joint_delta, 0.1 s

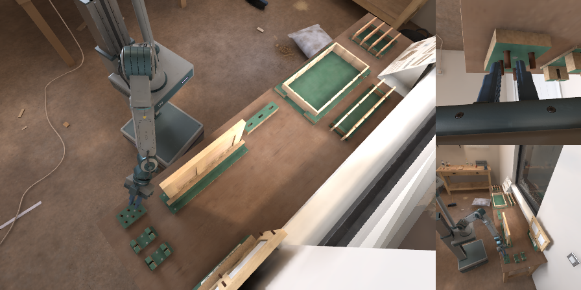R joints 36 42 -13 106 -103 18 -43, 429 -514 46, 10 -70 -71, 99 13 0, 18. Torso joints 471. Base. Camera 755 -457 1041, -19 34 -92, 81 59 5

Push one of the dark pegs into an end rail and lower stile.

R501505502499491502510500 B500500500
